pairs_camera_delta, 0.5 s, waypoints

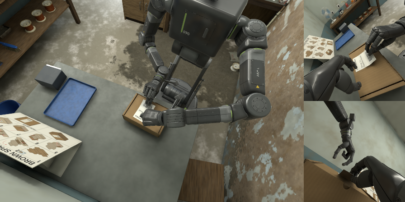R -19 11 868, -42 91 4, -16 -3 -99, 0, tips 15 41 124, 24 52 125, 7 52 124, -10 43 56, -22 42 51. L 1 97 798, 1 43 90, 92 36 -17, 42, tips 15 -19 125, 24 -75 125, 6 -76 125, -10 -40 66, -21 -39 60. Base. Camera 900, 4 -41 -91

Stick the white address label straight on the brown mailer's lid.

R: position x=-1 y=+0 z=+0 rotation rx=+0.0 ry=+0.0 rz=-0.1 thumb thumb_x=+1 thumb_y=+9 thumb_z=-3 index index_x=-2 index_y=-4 index_z=-1 middle middle_x=+0 middle_y=-4 middle_z=-2 ring ring_x=+0 ring_y=-1 ring_z=+0 little little_x=+0 little_y=+0 little_z=+0 | L: position x=-39 y=+2 z=+41 rotation rx=-2.5 ry=+5.4 rz=+0.3 grip=-1 thumb thumb_x=+0 thumb_y=+0 thumb_z=+0 index index_x=+0 index_y=+0 index_z=+0 middle middle_x=+0 middle_y=+0 middle_z=+0 ring ring_x=+0 ring_y=+0 ring_z=+0 little little_x=+0 little_y=+0 little_z=+0 | base forward=+0 left=+0 turn_left=+0.0
